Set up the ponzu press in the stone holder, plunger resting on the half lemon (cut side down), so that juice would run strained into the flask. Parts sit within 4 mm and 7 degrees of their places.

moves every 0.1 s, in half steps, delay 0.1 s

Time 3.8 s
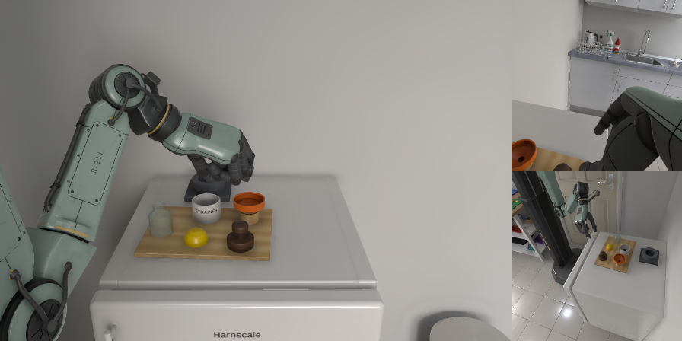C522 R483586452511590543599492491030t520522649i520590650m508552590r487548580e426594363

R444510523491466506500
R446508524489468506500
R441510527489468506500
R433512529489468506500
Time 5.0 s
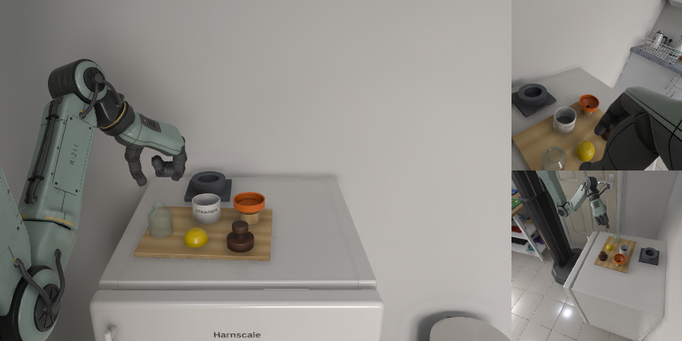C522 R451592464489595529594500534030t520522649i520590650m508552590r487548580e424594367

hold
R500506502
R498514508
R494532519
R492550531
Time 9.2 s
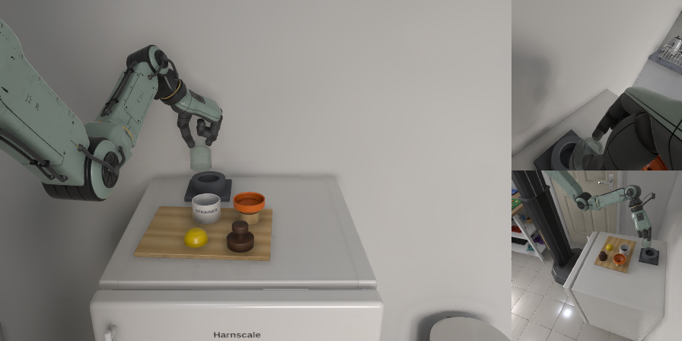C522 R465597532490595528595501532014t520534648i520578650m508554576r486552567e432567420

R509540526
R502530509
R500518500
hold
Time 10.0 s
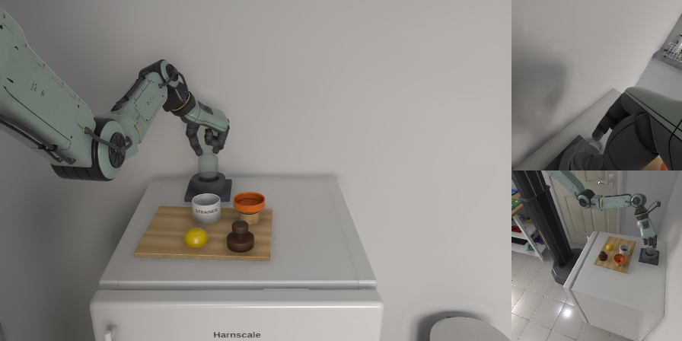C522 R467605539490595529595500532013t520534648i520578650m508554576r486552567e433563424

R498508500
R500510500
R500510500
R500510500
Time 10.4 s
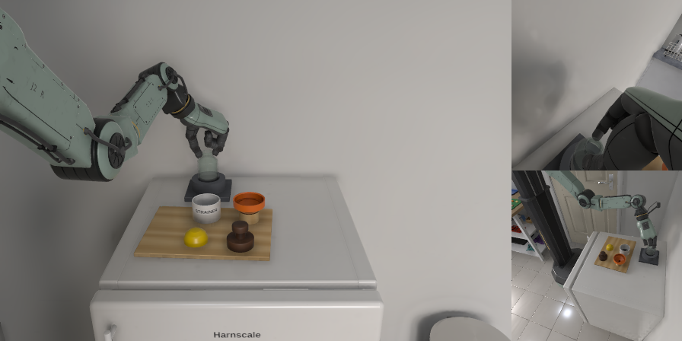C522 R467607539490595529595500532013t520534648i520578650m508554576r486552567e433563424

R500510500
R500510498
R500510498
R500510500
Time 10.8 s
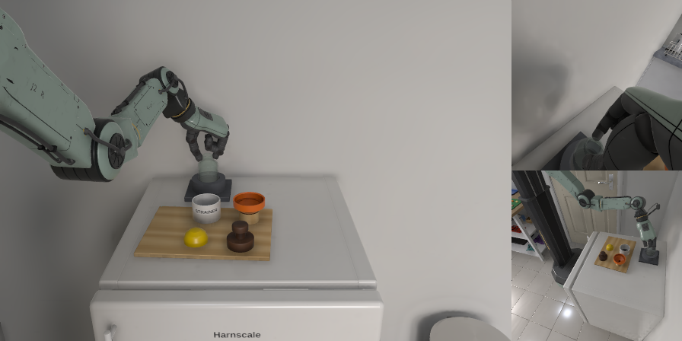C522 R467610539490595529595500532013t520534648i520578650m508554576r486552567e433563423

R500510500
R498510500
R498510500
R500510500
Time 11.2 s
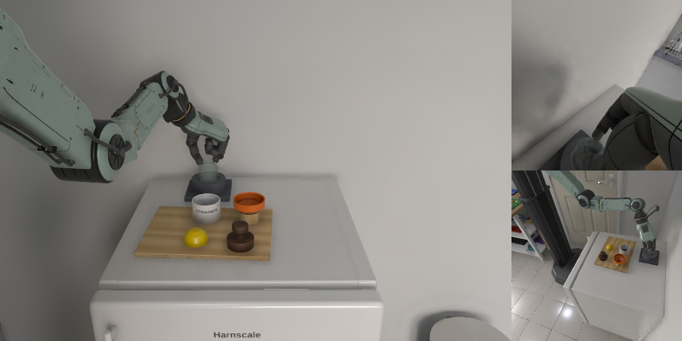C522 R467612539490595529595500532013t520534648i520578650m508554576r486552567e433563423

R500510500
R500510500
R500510500
hold
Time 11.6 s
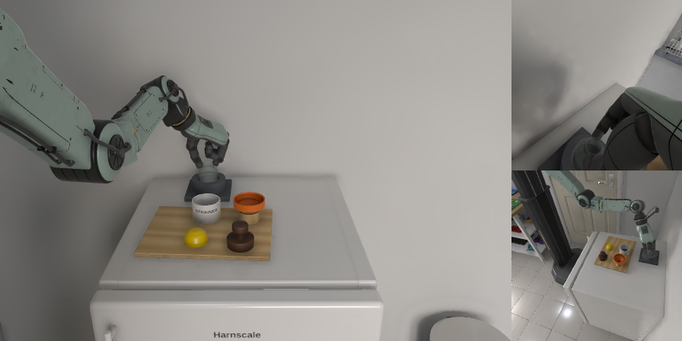C522 R467615539490595529595500532013t520534648i521578650m508554576r486552567e433563423

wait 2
Rt500506499i501494499
R500500500t500502500i500498500
Rt500499500i500501500
hold
Rt500499500i500501500
Rt500499500i500501500
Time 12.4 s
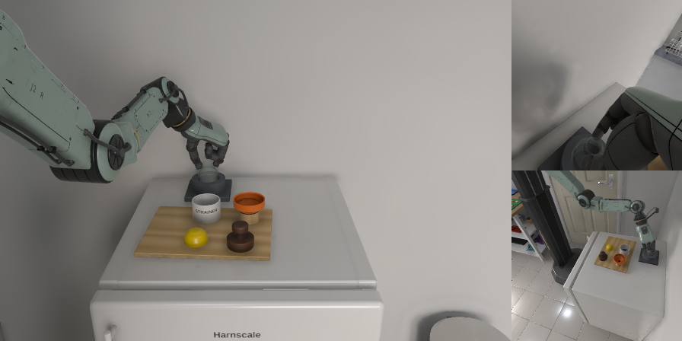C522 R467615539490595529595500532016t520532648i520580650m508554576r486552567e433563423

Rt500497500i499503500
Rt500493500i499507500m500499504r500498503
Rt500499500i500501500m500498508r501497507
R500492498t500498500i500502500m500498509r501497508
R502480492t500496500i500505500m500500504r500499507
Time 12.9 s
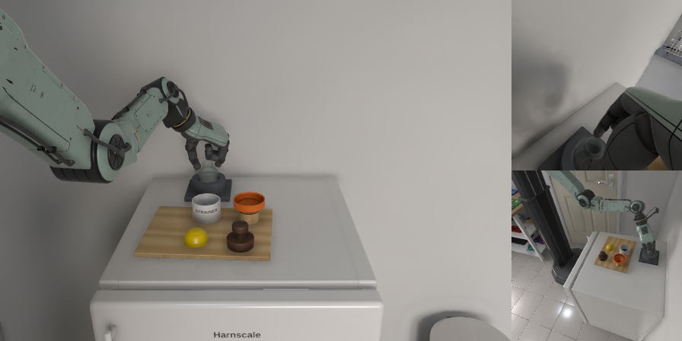C522 R467615539490595529595500532021t519528648i520584650m508552582r486549573e433564423

R511470476t500492500i500509500m500500503r500500505
R521464457500502500500t500490500i500510500m500500503r500500503
R534470436502506500500t500489500i500510500m500500504
R543478419502508500500t500489500i500511500
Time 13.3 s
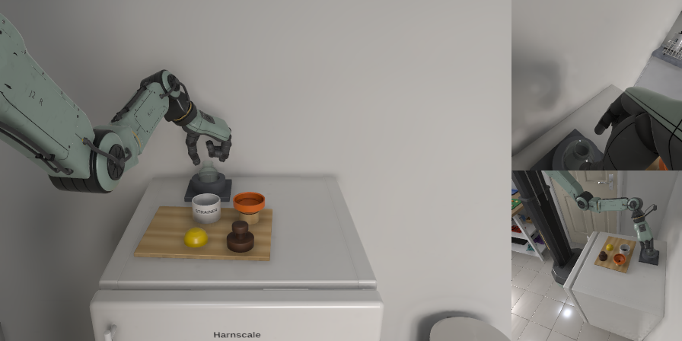C522 R470608532490595530595500531035t519519648i520594650m508552587r487549579e434570416

R549488412502508500500t500489500i500511500r500500501
R551496412502510500500t500489500i500511500
R549504412502512500500t500491500i500508500
R549508412502512500500
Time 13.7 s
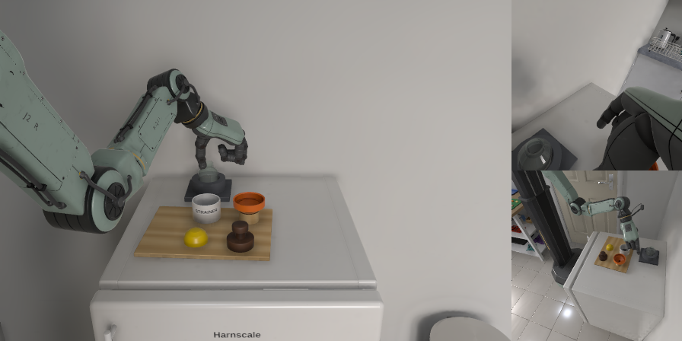C522 R481606514492594533597500524057t519505649i520609650m508552589r487549580e436580402

R551514412500510500500m500500501
R550520414500510500500
R544528427502508500500
R536532446500506500500
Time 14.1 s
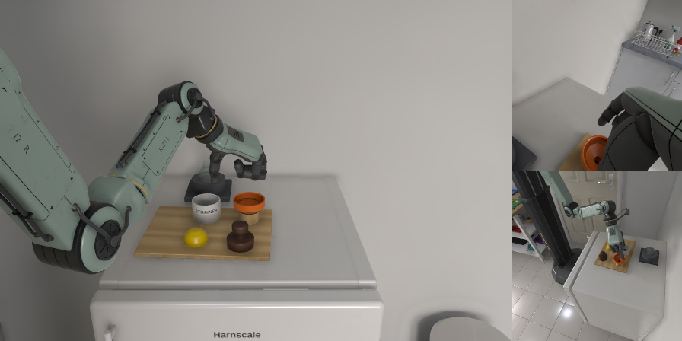C522 R492609495495594535599500516062t519501649i520611650m508552590r487549580e437586389

R523530470
R510524490500502500500
R502516500
hold
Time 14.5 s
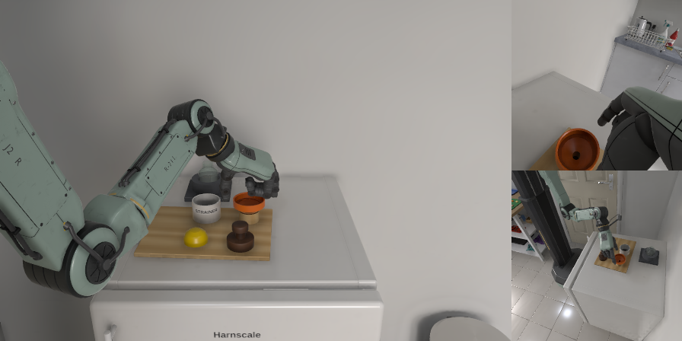C522 R496615490495593535599500514062t519501649i520611650m508552590r487549580e437588385

hold
R498508508
R496520518t500502500i499498500
R497526524t500504500i500497500m500500499
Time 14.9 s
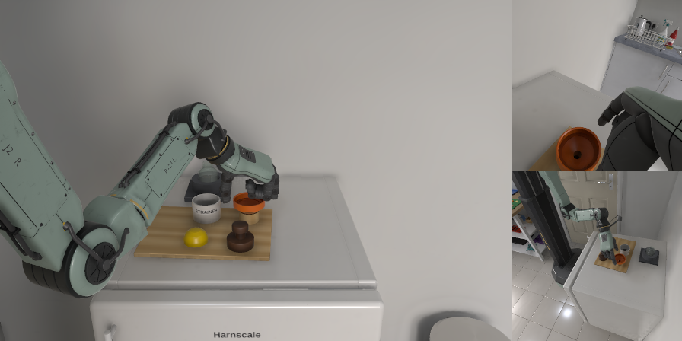C522 R496617491495593535599500514062t519501649i520611650m508552590r487549580e437587386

R497524524t500508501i500493501m500500497r500500497
R497516516t500503500i500498500m499500500r500499500
R499508506t500504500i500497500m500500501r500500501
Rt500506500i500495500
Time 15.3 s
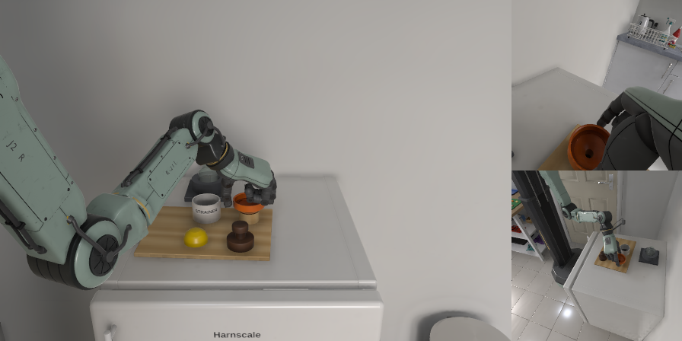C522 R495621495495594535599500514054t519507649i519606650m508552589r487548579e437587388

Rt500504500i500491500
Rt500504500i500497500
Rt500501500i500502500
Rt500505500i500498500m500500499r500500498
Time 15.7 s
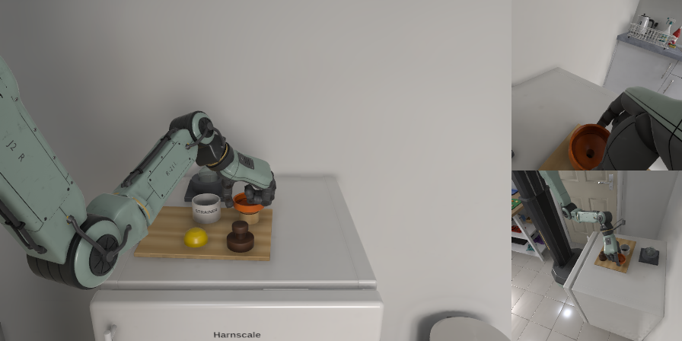C522 R496621495495593535599500514048t519510649i519602650m508552589r487549580e437587388

Rt501508500i501493500m500499496r500500496
R500498500t501509500i501491500
R500486500t501510499i501489499m500500496r500500496
R500470500t500510499m500500496r500500497
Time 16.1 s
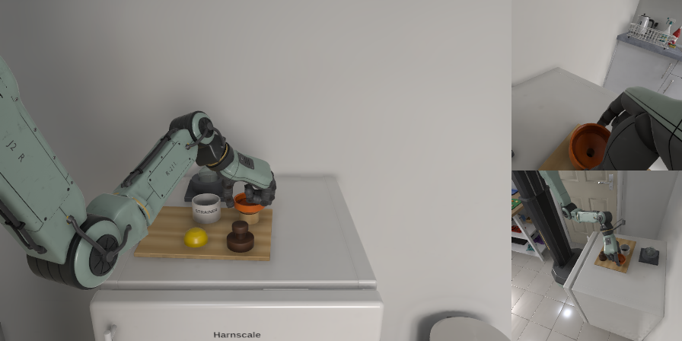C522 R496621495495593535599500514045t520512649i520601650m508552586r487549576e437586388

R500448502m500500496r500500497
R497432505m500500496r500501497
R485430525m500500496r500501497
R470440547
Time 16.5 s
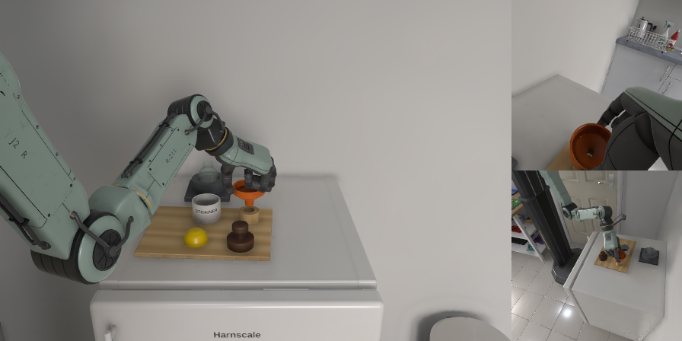C522 R495609496495593536599500514045t519512649i520601650m508552580r487549572e438584393

R455450568m500501497r500501497
R446458583498498500500
R442466590
R442476590m500501499r500501498
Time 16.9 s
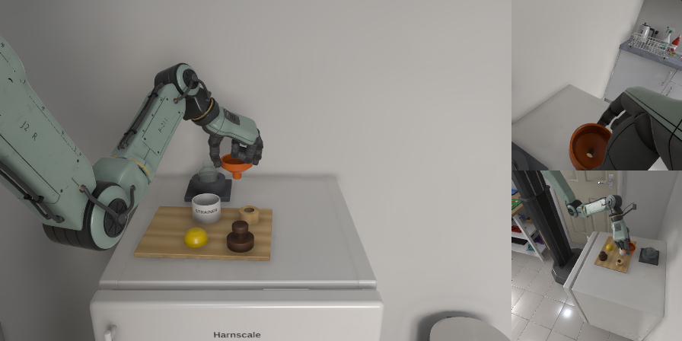C522 R485598512495594535599500515046t519512649i520601650m508553577r487550569e437576408

R442484590
R442492590
R446508581
R458520565
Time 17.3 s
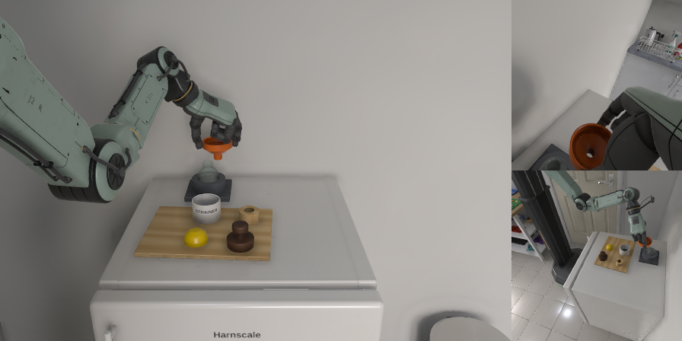C522 R472596531495594534599500515046t519512649i520601650m508554576r487551567e432565422

R476524538
R491522514
R500514502
hold
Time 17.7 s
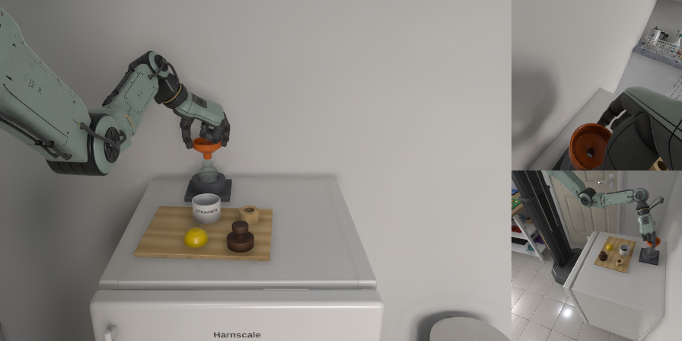C522 R467601539495594534599500515046t519512649i520601650m508554576r487551567e430561426

hold
hold
hold
R500504500t502511500
R498508500
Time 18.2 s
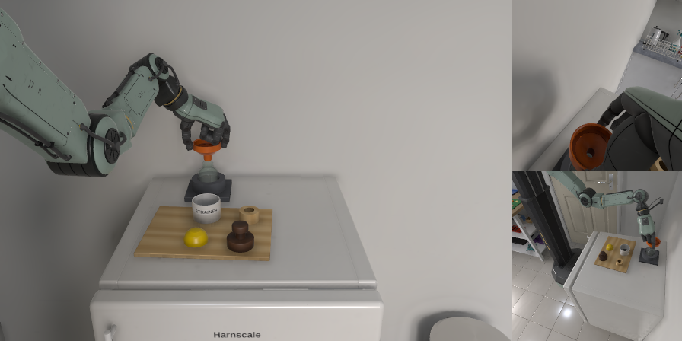C522 R467601539495594535599500515046t519512649i520601650m508554576r487551567e431562425

R498510500
R500510500
R500510500
R500510500
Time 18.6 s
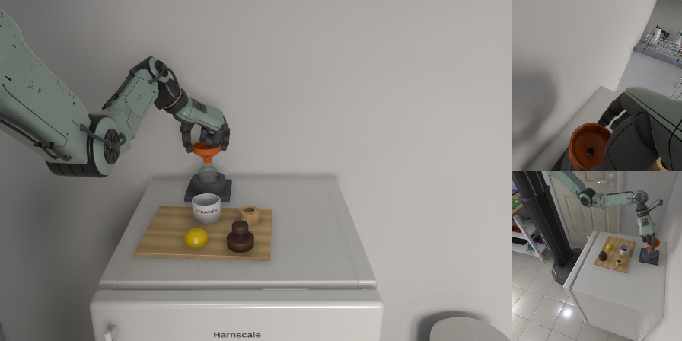C522 R467604539495594535599500515046t520512649i520601650m508554576r487551567e430562425

R500510500
R500512500
R500512498
R500510498
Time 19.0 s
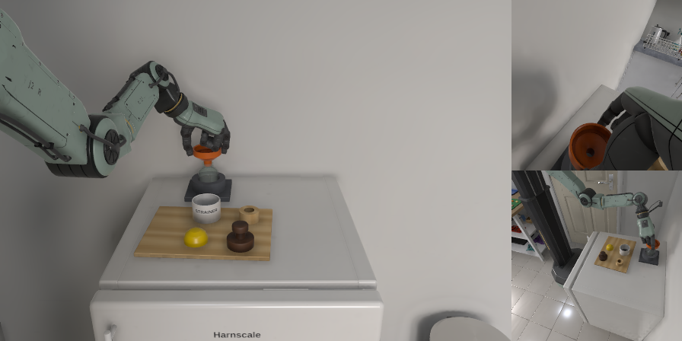C522 R467606539495594535599500515046t520512649i520601650m508554576r487551567e430562425

R500510500
R500512500t500510499
R500510500
hold
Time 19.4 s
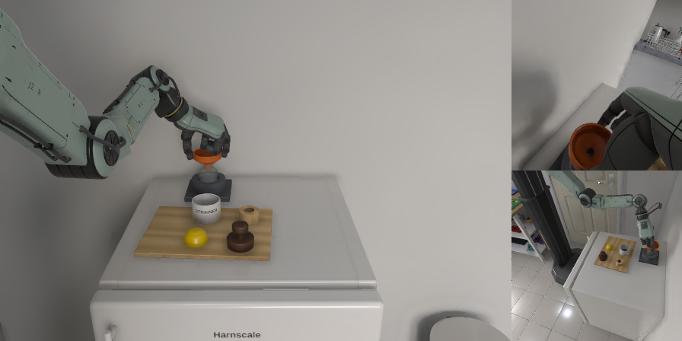C522 R467608539495594535599500515046t520512649i520601650m508554576r487551567e430562425

hold
Rt499507500i500494500
R500500500t500502500i500499500
Rt500499500i500501500
hold
Rt500499500
Rt500499500i500501500
Rt500496500i500504500
Rt500492500i500507500m500499505r500498505
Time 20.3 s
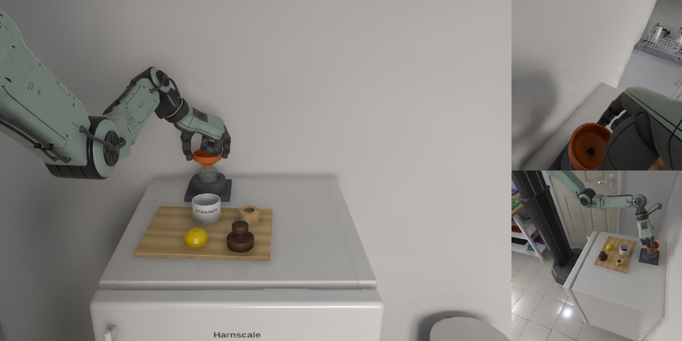C522 R467609538495594535599500515050t520510648i520603650m508554576r487551567e430562425

Rt499491500i500509500m500498508r500499506
R498492498i500505500m500498509r500499508
R499482494m500500507r500499507
R501474476m500501505r500499506
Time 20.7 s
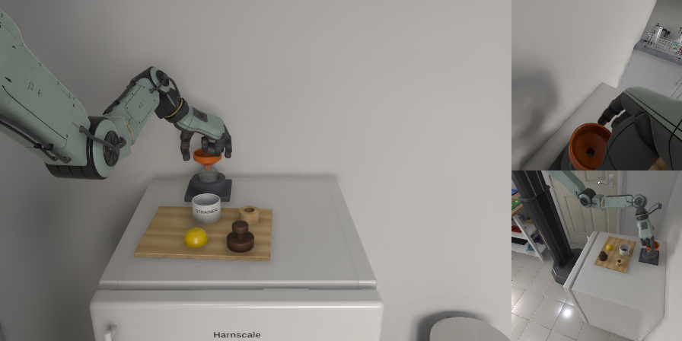C522 R467608538495594535599500515061t520501649i519612650m508552584r487550574e430563424

R504470450t500501500i500499500m500501503
R507476426t500502500i500498500
R508490410t500506501i500494501m500500499r500500499
R509508400498502502500t500502500i500498500m500500501r500499500
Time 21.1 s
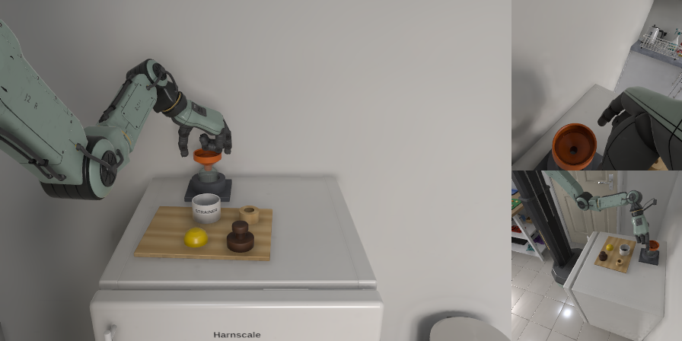C522 R468602526495593535599499515061t519502649i520610650m508553589r487549579e430574412

R509520398t500503500i500498500m500500501
R506528401498502500500t500505500i500495500m500500499r500500499
R506536403t500499500i500501500m499500500r500500501
R507544418498502500500t500498500i500502500r500500501
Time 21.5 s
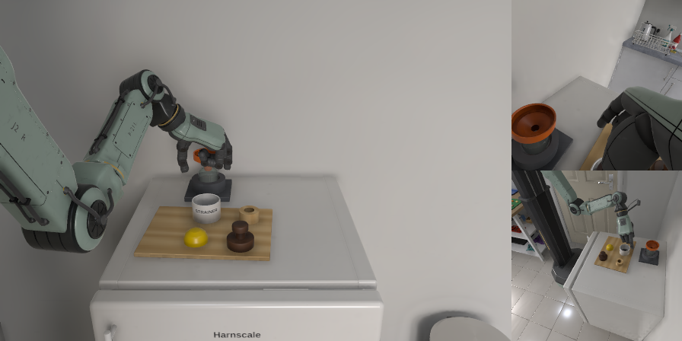C522 R469607504495594535599500514053t520507649i520605650m508553589r487548579e429585394

R505548436m500500501
R502544462
R501532486
R500518498
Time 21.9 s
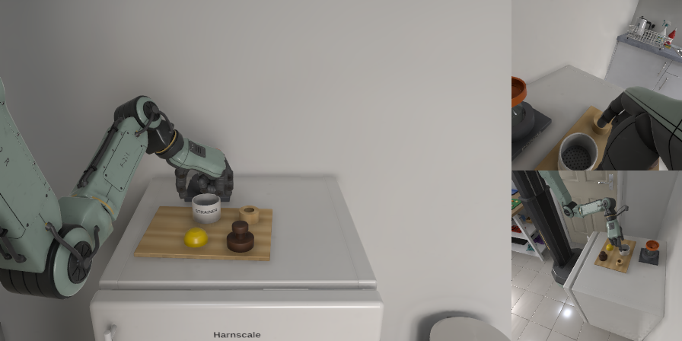C522 R470616492496594534599500513057t520504649i520608650m508552590r487548580e428589384

R500508500
hold
hold
R500500502
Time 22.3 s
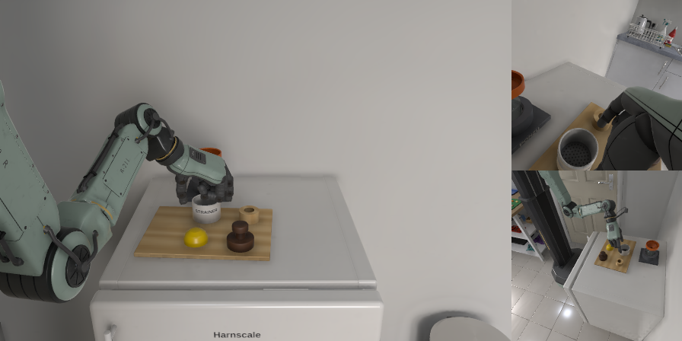C522 R471618492496594534599500513057t520504649i520608650m508552590r487548580e428589384

R500508510
R498518518t500501500i500499500
R497524522t500502500i500498500
R497524522t500506500i500494500m500500498r500501498
